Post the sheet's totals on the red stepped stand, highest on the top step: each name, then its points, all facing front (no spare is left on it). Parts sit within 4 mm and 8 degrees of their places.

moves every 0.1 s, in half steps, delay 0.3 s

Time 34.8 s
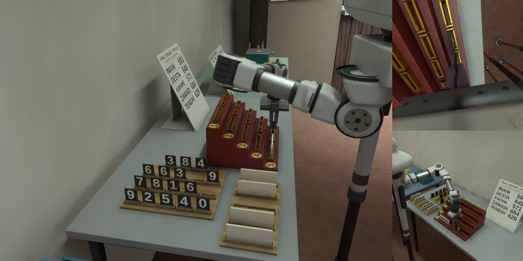C525 R574647561500600500597500476005e522565490

R500514500500500500512
hold
hold
hold
hold
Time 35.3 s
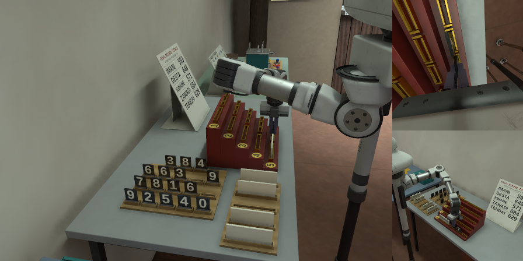C525 R574652561500600500597500476006e522567491

hold
hold
R500478500
R498456497500502500500
R484434488500508500500
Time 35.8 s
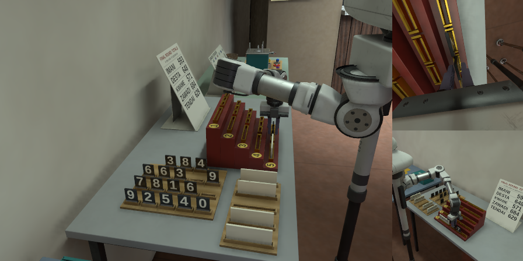C525 R574652561500600500597500476017e522567491

R466428476500516500509
R443432461500526500500
R428442446498532501500
R416452437498536501500
R414460434500538500500
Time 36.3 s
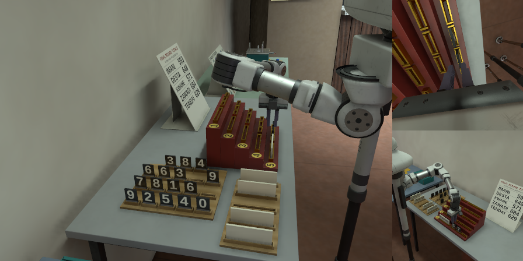C525 R568638557500600500594500466017e519560482

R411466433500540500500
R413468432498540501500
R413470432498538501500
R414472429497536499500
R414472429499536498500
